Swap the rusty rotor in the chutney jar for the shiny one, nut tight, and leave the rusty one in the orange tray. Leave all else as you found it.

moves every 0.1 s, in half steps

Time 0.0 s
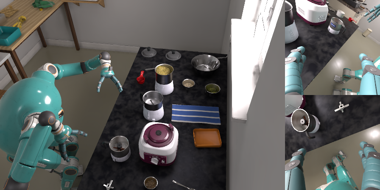C543 R403760437530595506446522418126t500425646i512574647m488574647e356745378 L433772552515548414411469467126t500575645i512426647m488426647e375789636

hold
R500496500 L500494500
R500482500e520502501 L500480500e498476504
R500466500e533494502 L500464500e495456506
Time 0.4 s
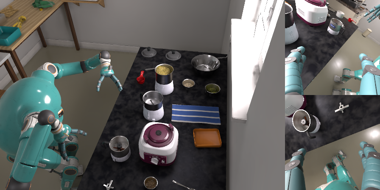C543 R403757437530595506447522418126t500425646i512574647m488574647e358745378 L433769552515548414411470467126t500575645i512426647m488426647e375787636

R500452500501500497500e531480503 L500452500501500497500e496444505
R497448499e529470504 L500448500e498444504
R498450501e522466504 L498450501e498446501
R500456500e514464503 L500454500e496450501
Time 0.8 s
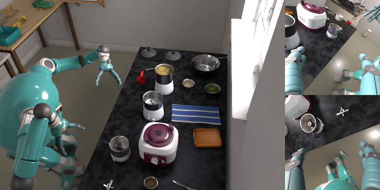C543 R403746437531595506447523418126t500425646i512574647m488574647e364739379 L433757552516548414410471467126t500575645i512426647m488426647e375775637

R500460500e506464501 L500460500e494454499
R500462500e501462502 L500462500e492454498
R500462500e500460500 L500464500e489454498
R502470499e494462499 L500472500e486456497
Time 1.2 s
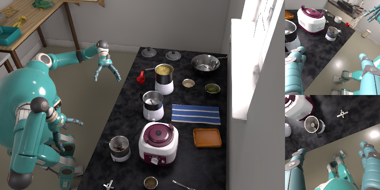C543 R403738437531595506447522418126t500425646i512574647m488574647e365731379 L433749551516548414410471467126t500575645i512426647m488426647e373764637

R503484501499500503500e492474498 L500490500499500503500e486470497
R501498502
L501504502
R500500500
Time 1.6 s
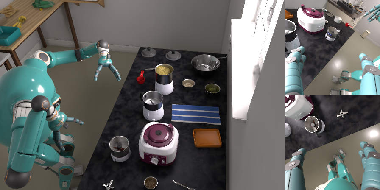C543 R403737437529595506446521418126t500425646i512574647m488574647e364728379 L433749552515548414411469467126t500575645i512426647m488426647e371761636

hold
hold
Rt500508500i500492500m500492500 L504496519508490502500t500492500i500509500m500509500
Rt500512500i500488500m500488500 L509496545517478503500t500488500i500512500m500512500
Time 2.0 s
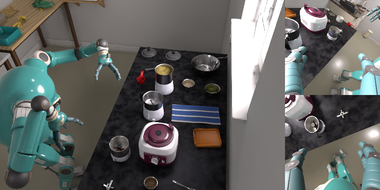C543 R403737437530595506446522418121t500430646i512568647m488568647e364728379 L434749555519552417413470461121t500570646i512432647m488432647e371760638

Rt500511500i500489500m500489500 L513496573524464503500t500489500i500511500m500511500
Rt500508499i500490499m500490499 L517498592527454501500t500491500i500511500m500511500
Rt500507500i500489500m500489500 L520498600528448498500t500493500i500511500m500511500
Rt500506500i500489500m500489500 L521498602525446495500t500494500i500511500m500511500
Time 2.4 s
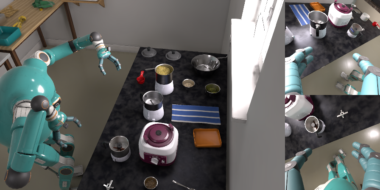C543 R403737437530595506446522418095t500442646i512554647m488554647e364728379 L439749575545566439432480429095t500558646i512446647m488446647e361749648

Rt500506500i500488500m500488500 L520498605522444490500t500494500i500511500m500511500
Rt500507500i500489500m500489500 L520500605518444488500t500494500i500511500m500511500
Rt500508500i500489500m500489500 L521500602514444481500t500493500i500511500m500511500
Rt500508500i500488500m500488500 L520500597510446479500t500492500i500511500m500511500e448494516
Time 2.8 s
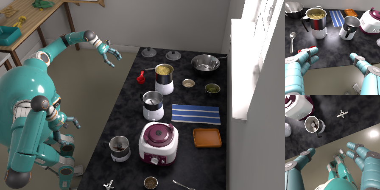C543 R403737437530595506446522418073t500450646i512541647m488541647e364728379 L444749598571564472467496406075t500551646i512459647m488459647e348741654

Rt500509500i500488500m500488500 L515500579505458479500t500491500i500512500m500512500e458506509
Rt500509500i500488500m500488500 L511500555503472483500t500491500i500512500m500512500
Rt500509500i500488500m500488500 L506500527503484491500t500491500i500512500m500512500
Rt500511500i500494500m500494500 L503502508t500490500i500506500m500506500
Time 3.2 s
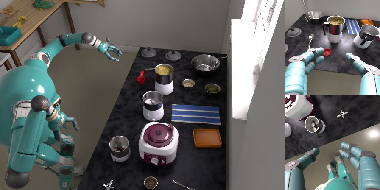C543 R403737437530595506446522418048t500461646i512526647m488526647e364728379 L446749609581557488485501401050t500540646i512473647m488473647e341742656

Rt500512500i500494500m500494500 L501500502500500500500t500489500i500506500m500506500
Rt500512500 L500500500t500488500
Rt500504499i500496499m500496499 Lt500496499i500505499m500505499
Rt500515495i500487496m500487496 Lt500485495i500513496m500513496
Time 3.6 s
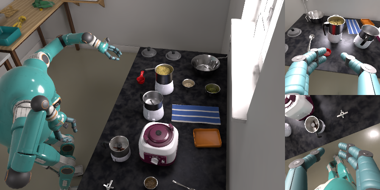C543 R403737437530595506446522418032t500473645i512521646m488521646e364728379 L446749609581557487484500401033t500528646i512478646m488478646e341742656

Rt500504499i500498499m500498499 Lt500495499i500502499m500502499
Rt500513497i500492498m500492498 Lt500487497i500507498m500507498 B501502495
Rt500498502i500506502m500506502 Lt500503502i500493502m500493502 B501505487
Lt500504502 B502508477
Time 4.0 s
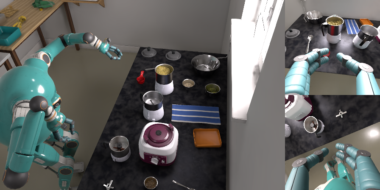C543 R401737436530595505444522420019t500481644i512518646m488518646e362728379 L449749607581557485482500402022t500520644i512481646m488481646e344742656

B504511468
B505514459
Ri500501500m500501500 B506516451
B507519443
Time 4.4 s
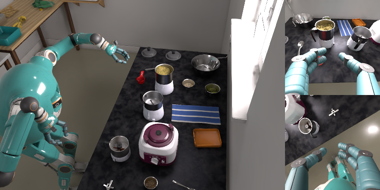C543 R391737433530595501434522428027t500478645i512522647m488522647e346728381 L461749596578557475469500405030t500524646i512477647m488477647e361742658

B507521437
B508523432
B509525427
B510526424
